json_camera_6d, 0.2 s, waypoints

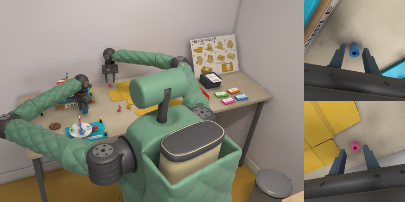R -297 -143 2084, -6 81 58, -97 8 -21, 39. L -426 56 1827, -6 81 58, 81 38 -44, 40. Camera 1155, 6 -81 -58
{"right": {"position": [-0.297, -0.143, 2.084], "rotation": [0.219, 0.574, -0.789, -0.974, 0.076, -0.214], "gripper": 0.039}, "left": {"position": [-0.426, 0.056, 1.827], "rotation": [0.580, -0.442, 0.685, 0.813, 0.377, -0.445], "gripper": 0.040}}

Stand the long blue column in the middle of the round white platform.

{"right": {"position": [-0.297, -0.143, 2.084], "rotation": [0.218, 0.574, -0.789, -0.974, 0.076, -0.214], "gripper": 0.039}, "left": {"position": [-0.427, 0.056, 1.827], "rotation": [0.580, -0.441, 0.685, 0.812, 0.377, -0.445], "gripper": 0.000}}
